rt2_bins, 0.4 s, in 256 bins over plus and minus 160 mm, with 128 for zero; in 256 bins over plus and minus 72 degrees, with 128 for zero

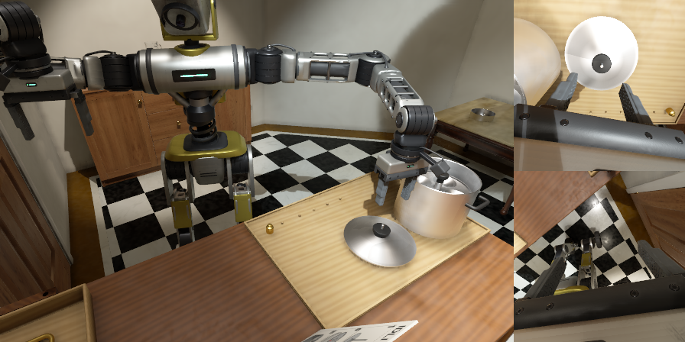R 340 -280 368, 0 0 -100, 0 -100 0, 110. L 427 473 165, 0 1 -100, 14 -99 -1, 64. Base. Camera 968 60 638, -83 11 -55, 14 99 -2

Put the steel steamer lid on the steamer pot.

0 128 128 128 128 128 128 0 128 124 90 128 128 128 106 128 128 128
